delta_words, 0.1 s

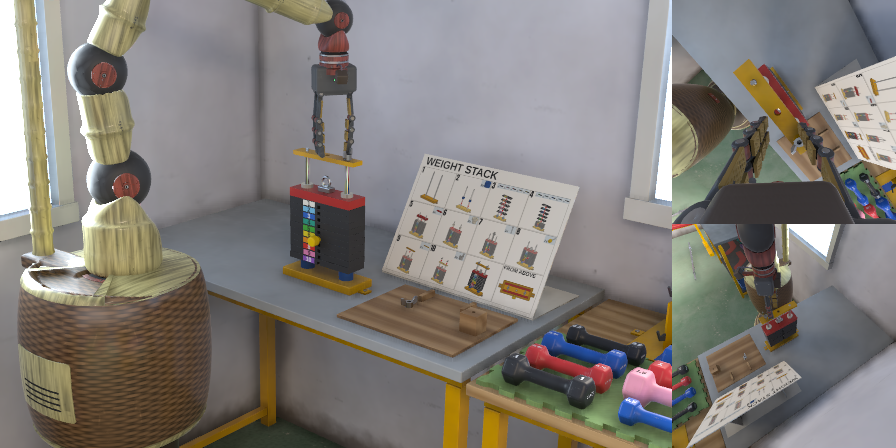R 0 515 2181, 1 100 0, 97 -1 25, 50. Base. Camera 1562, 0 30 95, 100 -1 0

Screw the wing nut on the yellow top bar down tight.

R right 18 down 1 near 18 ccw 6 open 1 B500500500
